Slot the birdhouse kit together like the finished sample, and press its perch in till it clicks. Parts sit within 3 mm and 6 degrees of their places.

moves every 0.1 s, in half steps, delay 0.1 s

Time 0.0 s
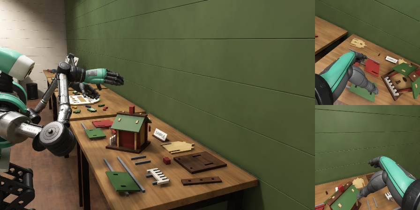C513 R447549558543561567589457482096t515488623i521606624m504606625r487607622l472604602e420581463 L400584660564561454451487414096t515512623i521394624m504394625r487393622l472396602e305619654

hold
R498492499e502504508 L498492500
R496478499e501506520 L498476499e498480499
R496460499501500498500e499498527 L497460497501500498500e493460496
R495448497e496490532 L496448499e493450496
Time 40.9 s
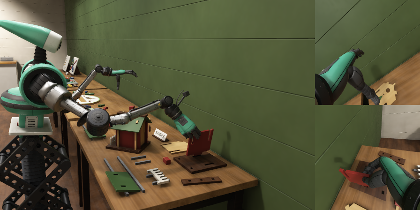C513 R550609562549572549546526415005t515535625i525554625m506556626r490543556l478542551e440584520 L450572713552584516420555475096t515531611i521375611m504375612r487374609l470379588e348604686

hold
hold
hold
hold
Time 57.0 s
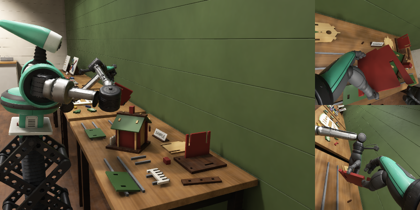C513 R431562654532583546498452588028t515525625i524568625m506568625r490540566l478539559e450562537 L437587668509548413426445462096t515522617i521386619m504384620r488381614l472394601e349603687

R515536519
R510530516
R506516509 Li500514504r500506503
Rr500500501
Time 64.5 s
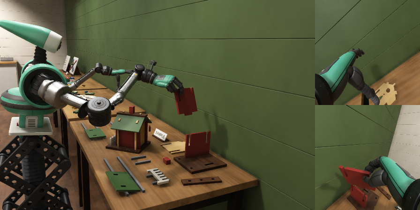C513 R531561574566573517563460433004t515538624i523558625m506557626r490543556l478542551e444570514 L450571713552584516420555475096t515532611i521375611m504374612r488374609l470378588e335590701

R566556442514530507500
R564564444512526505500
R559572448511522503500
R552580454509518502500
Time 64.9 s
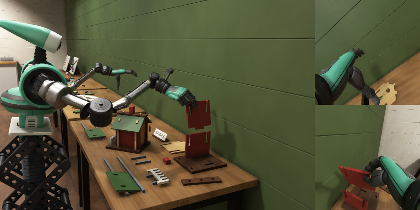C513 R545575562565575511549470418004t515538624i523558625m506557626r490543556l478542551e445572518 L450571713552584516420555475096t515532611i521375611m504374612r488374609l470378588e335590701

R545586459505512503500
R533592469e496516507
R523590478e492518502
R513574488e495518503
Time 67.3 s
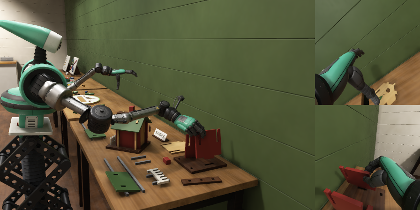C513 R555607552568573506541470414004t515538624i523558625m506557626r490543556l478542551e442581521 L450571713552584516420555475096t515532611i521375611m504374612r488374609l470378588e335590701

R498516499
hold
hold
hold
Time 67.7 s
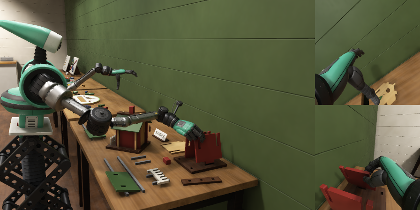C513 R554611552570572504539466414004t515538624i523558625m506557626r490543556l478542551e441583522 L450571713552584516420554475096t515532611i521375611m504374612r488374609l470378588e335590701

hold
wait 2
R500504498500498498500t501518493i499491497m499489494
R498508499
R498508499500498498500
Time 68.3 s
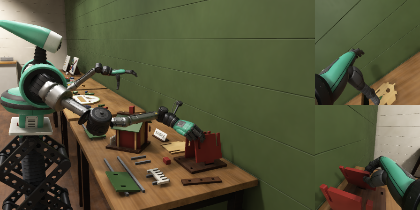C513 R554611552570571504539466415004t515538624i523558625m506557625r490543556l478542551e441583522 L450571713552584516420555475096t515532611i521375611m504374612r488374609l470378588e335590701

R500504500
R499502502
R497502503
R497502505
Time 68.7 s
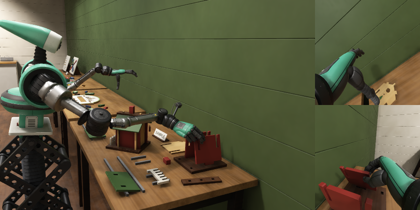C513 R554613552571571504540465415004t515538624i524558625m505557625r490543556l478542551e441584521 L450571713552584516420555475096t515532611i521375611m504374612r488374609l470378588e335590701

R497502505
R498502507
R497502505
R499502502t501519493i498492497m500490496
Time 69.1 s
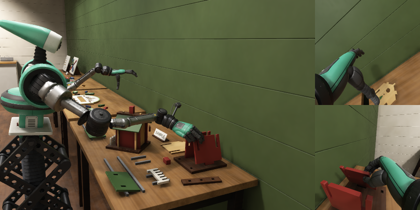C513 R553613553571571504540465415004t515537624i524557625m505557625r490543556l478542551e441584522 L450571713552584516420555475096t515532611i521375611m504374612r488374609l470378588e335590701

R500502498502500501500
R505502488512500505500
R512500476521500509500
R516500467524500512500
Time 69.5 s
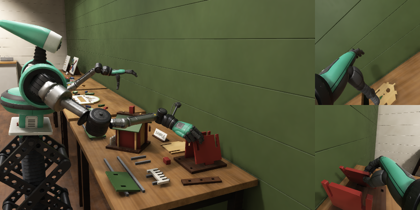C513 R554613553570572507540469414005t514537624i523557625m506557625r490543556l478542551e441584521 L450571713552584516420555475096t515532611i521375611m504374612r488374609l470378588e335590701

R516504467524500512500
R513508472521500509500
R511508479517500508500
R507508488
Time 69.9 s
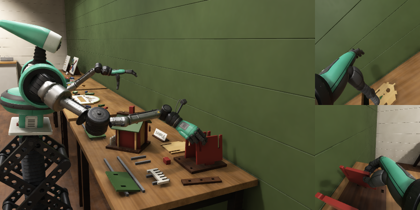C513 R556612547564574519542487410004t515537624i523557625m506557625r490543556l478542551e441582518 L450571713552584516420555475096t515532611i521375611m504374612r488374609l470378588e335590701

hold
hold
hold
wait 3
R501502498505498503500
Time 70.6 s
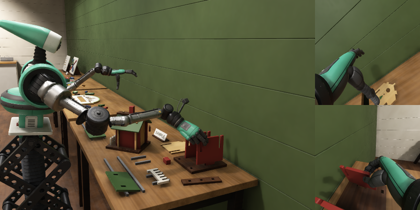C513 R557612546563575522542491410004t515537624i523557625m506557625r490543556l478542551e441581518 L450571713552584516420555475096t515532611i521375611m504374612r488374609l470378588e335590701

R503494495507494502500e498490486
R501492498
R497490505497496497500
R491492515488498493500
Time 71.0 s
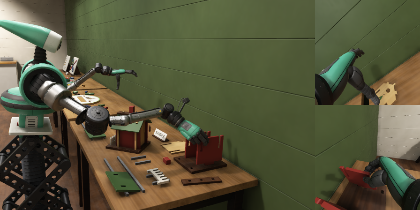C513 R557611545561575525545494411005t514537624i523557625m505557625r490543556l478542551e441580516 L450571712552584516420555475096t515532611i521375611m504374612r488374609l470378588e334590701

R489496521481498490500
R490500523479500491500
R491502521481500490500
R492500517483500492500
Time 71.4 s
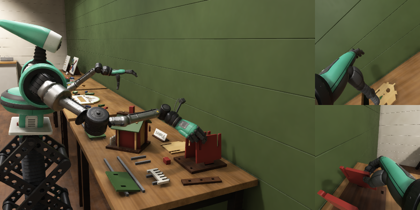C513 R555611549565574517545481413005t514537624i523557625m505557625r490543556l478542551e440582517 L450571713552584516420554475096t515532611i521375611m504374612r488374609l470378588e334590701

R493500512488500493500
hold
hold
hold
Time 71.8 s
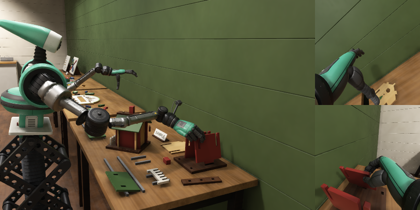C513 R554611551569572511544471415005t514537624i523557625m505557625r490543556l478542551e440583518 L450571713552584516420555475096t515532611i521375611m504374612r488374609l470378588e334590701

hold
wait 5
R500500498
hold
hold
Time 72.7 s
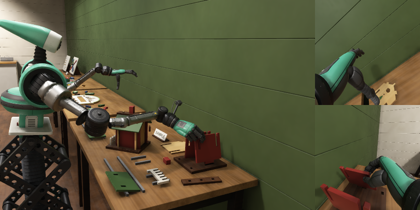C513 R554611551569572511544471415005t514537624i523557625m505557625r490543556l478542551e440583518 L450571713552584516420554475096t515532611i521375611m504374612r488374609l470378588e334590701

hold
R497502503497504497500
R495504505497506495500
R497506505
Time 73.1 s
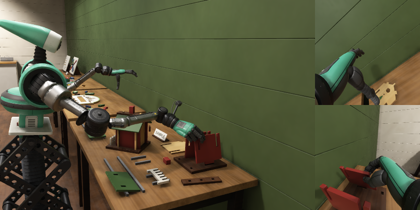C513 R554612551570571509542469415005t514537624i523557625m505557625r490543556l478542551e440583519 L450571712552584516420555475096t515532611i521375611m504374612r488374609l470378588e334590701

R498506500
R498504500
R497500503
R498500507
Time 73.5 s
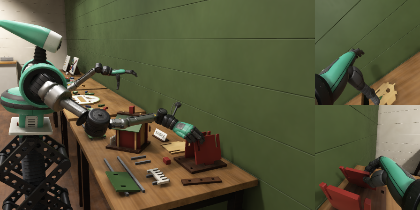C513 R554613552571570508541469414005t514537624i523557625m505557625r490543556l478542551e440584520 L450571712552584516420555475096t515532611i521375611m504374612r488374609l470378588e334590701

R498500507
R496500507
hold
R497500503
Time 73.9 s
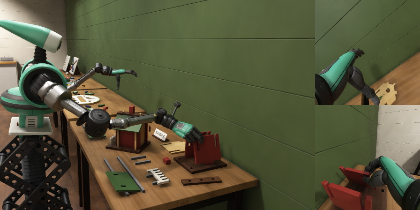C513 R553613553571570508541469414005t514537624i523557625m505557625r490543556l478542551e440584520 L450571713552584516420554475096t515532611i521375611m504374612r488374609l470378588e334590701

R500500500
R505500488510500506500
R510498477521500509500
R515496469526500512500
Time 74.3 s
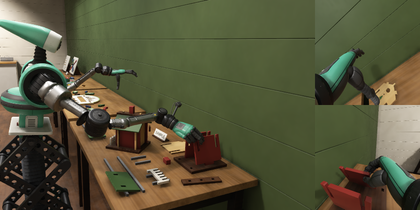C513 R554613552569572512542474413005t514537624i523557625m505557626r490543556l478542551e440584520 L450571713552584516420554475096t515532611i521375611m504374612r488374609l470378588e334590701

R514498467526500512500
R511496472521500509500e504486484
R508498482514500507500
R503498489
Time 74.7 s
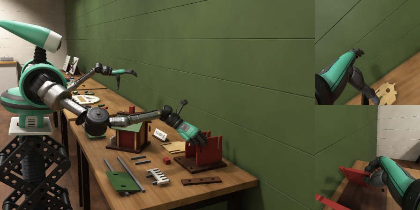C513 R557613546563574524543492410005t514537624i523557625m505557625r490543556l478542551e440582517 L450571712552584516420554475096t515532611i521375611m504374612r488374609l470378588e335590701

hold
hold
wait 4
R500504500
R500510500
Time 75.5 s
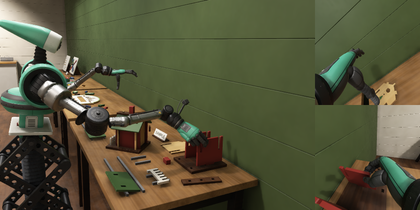C513 R557613545562574525543494410005t514537624i523557625m505557625r490543556l478542551e440581516 L450571713552584516420554475096t515532611i521375611m504374612r488374609l470378588e335590701

hold
hold
hold
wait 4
Rt501510497i499496499m500495498 L500480500
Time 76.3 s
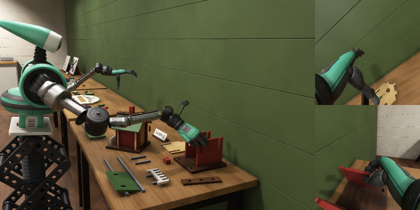C513 R557615546562574525543494410005t514537624i523557625m505557625r490543556l478542551e440582517 L450571713552584516420555475096t515532611i521375611m504374612r488374609l470378588e335590701

Rt499500500i500499500m500499500 L500458500
Rt500499500i500501500m500501500 L500438500
Rt500499500i500502500m500502500 L500430500
Rt500499500i500503500m500502500 L500440500
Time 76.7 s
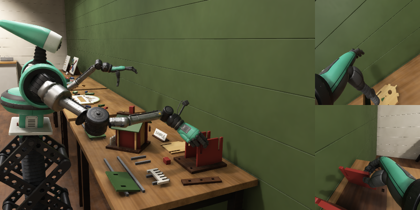C513 R557615545562574525543494410007t514535625i524558625m506558626r490543556l478542551e440582517 L450563713552584516420555475096t515532611i521375611m504374612r488374609l470378588e338587702

R500498500t500498500i500503500m500503500 L500458498
R500484500t500492500i500508500m500507500r500500503l500499503 L498476500
R500470500i500506500r500499504
R498456500i500504500r500498507l501498506
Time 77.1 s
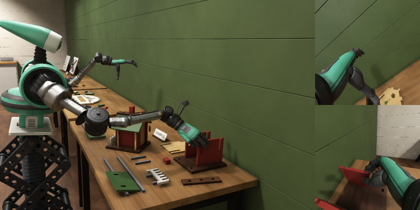C513 R557614545562574525543494410014t514533625i524562625m506562626r490542556l478541551e440581517 L450554713552584516420554475096t515532611i521375611m504374612r488374609l470378588e343583704

R498444500m501502499
R500430500r500500504l500500503
R500422500r500500502l500500502
R500416500r500500502l500500502e511470495
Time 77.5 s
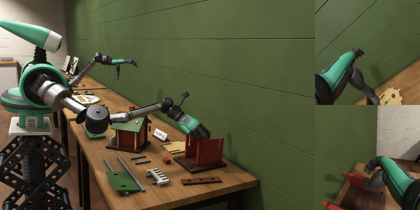C513 R557602545562574525543494410024t514527625i524566625m506566625r490541563l479539557e441578515 L450553713552584516420554475096t515532611i521375611m504374612r488374609l470378588e342583704

R500422500e510470498
R500440500r500500502
R500460502l501500501
R500480500
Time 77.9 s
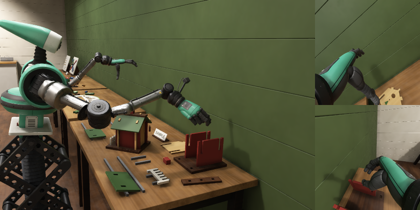C513 R557586545562574525543494410024t514527625i524566625m507567625r490541565l478539559e443573515 L450553713552584516420555475096t515532611i521375611m504374612r488374609l470378588e342583704

hold
hold
hold
B500498500
B500493500
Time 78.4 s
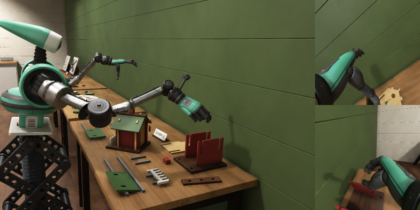C513 R557584545562574525543494410024t514527625i524566625m507567625r490541566l479539560e444572515 L450554713552584516420555475096t515532611i521375611m504374612r488374609l470378588e342583704

B500485500
L502498493 B500476500
R502504493 B499468500
B499461500
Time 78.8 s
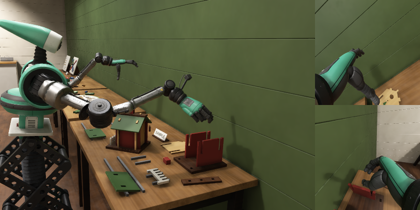C513 R559583541563574524543493410024t514527625i524566625m507567625r490541566l479539560e446572510 L452554708552584516420555475096t515532611i521375611m504374612r488374609l470378588e345583699

B499456500
B500451501
B500446501
B499442500
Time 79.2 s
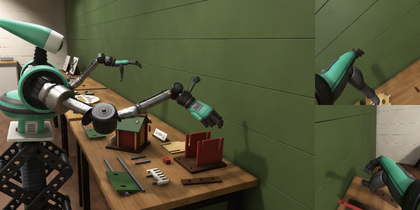C513 R567584523562574525543493410024t514527625i524566625m507567625r490541566l479539560e454572493 L460554690552584516420555475096t515532611i521375611m504374612r488374609l470378588e353583682

B499440500
B499438500
B499438500
B499440500
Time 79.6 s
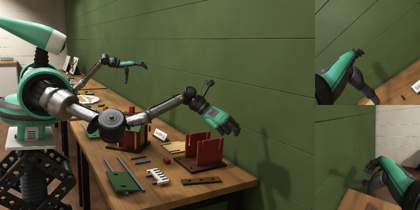C513 R578584500562574525543494410024t514527625i524566625m507567625r490541566l479539560e465572470 L471553667552584516420555475096t515532611i521375611m504374612r488374609l470378588e363583658

B500442501
B500445501
B499449500
B499454500
